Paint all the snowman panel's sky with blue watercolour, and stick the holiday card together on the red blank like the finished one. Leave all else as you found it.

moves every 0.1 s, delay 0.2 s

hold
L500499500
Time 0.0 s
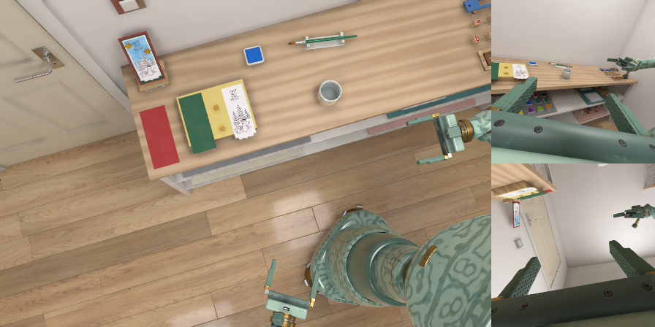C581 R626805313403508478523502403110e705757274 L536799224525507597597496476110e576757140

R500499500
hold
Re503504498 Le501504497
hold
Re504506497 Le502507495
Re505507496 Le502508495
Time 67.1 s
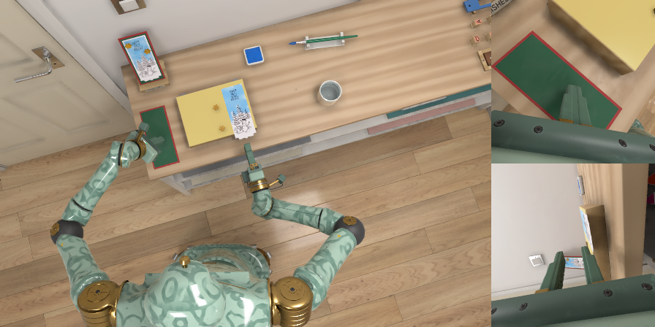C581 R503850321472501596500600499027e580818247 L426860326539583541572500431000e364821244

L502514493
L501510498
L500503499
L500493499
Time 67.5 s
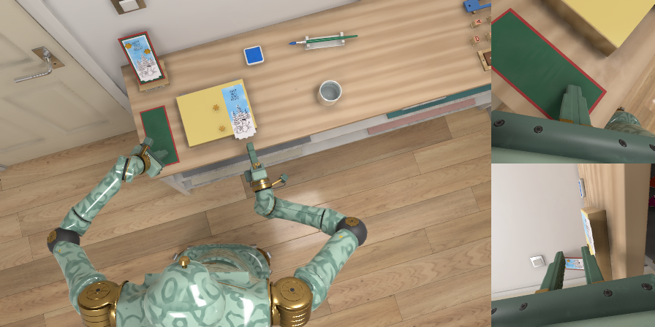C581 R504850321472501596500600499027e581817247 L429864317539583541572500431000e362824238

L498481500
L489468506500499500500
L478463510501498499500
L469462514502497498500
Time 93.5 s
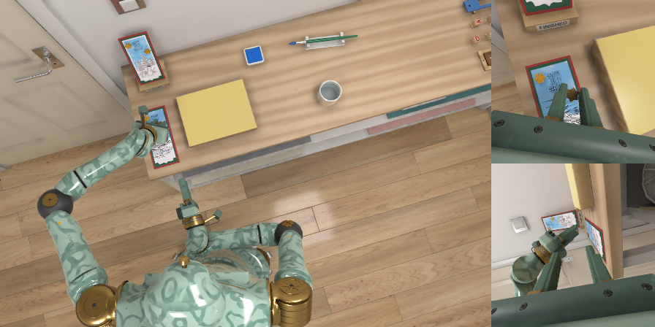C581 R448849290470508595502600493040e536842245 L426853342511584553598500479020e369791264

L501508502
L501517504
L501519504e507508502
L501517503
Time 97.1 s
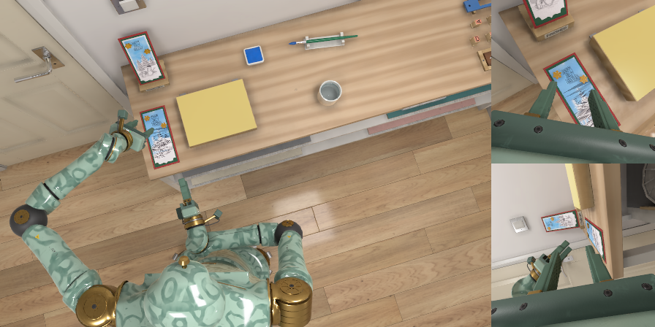C581 R448849290470507595502600493040e536842245 L413841335527581552589500454054e353784251

L486485490502508499500
L493492495501505499500
L498497498
hold
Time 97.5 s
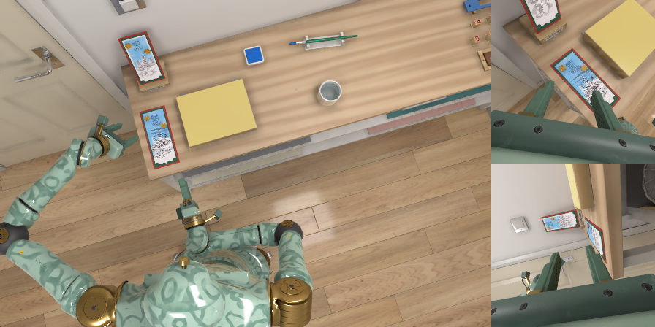C581 R448849290470507595502600493040e536842245 L404832328538579549579500439060e344781241

hold
hold
hold
hold
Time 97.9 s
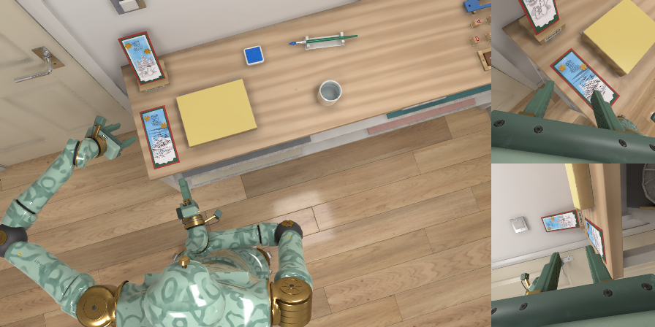C581 R448849290470508595502600493040e536842245 L403831328539578548578500437060e344780240

hold
hold
hold
hold
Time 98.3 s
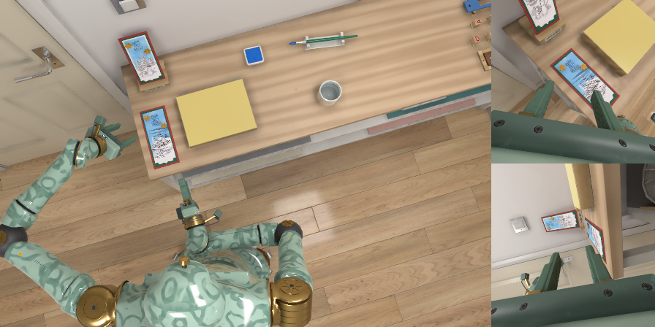C581 R448849290470508595502600493040e536842245 L403831328539578548578500437060e344780240

hold
hold
hold
hold
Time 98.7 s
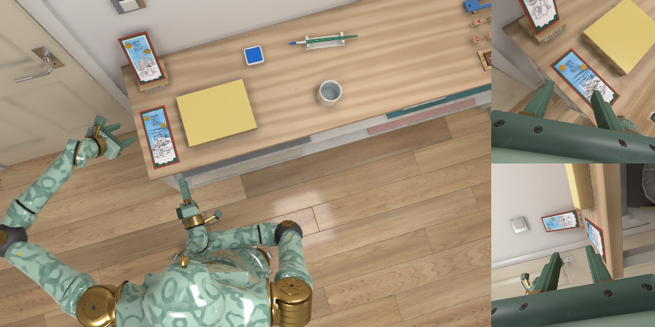C581 R448849290470508595502600493040e536842245 L403831328539578548578500437060e344780240

hold
hold
hold
hold
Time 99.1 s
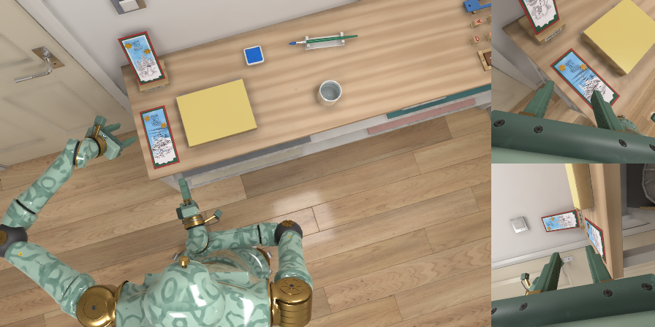C581 R448849290470508595502600493040e536842245 L403831328539578548578500437060e344780240

done
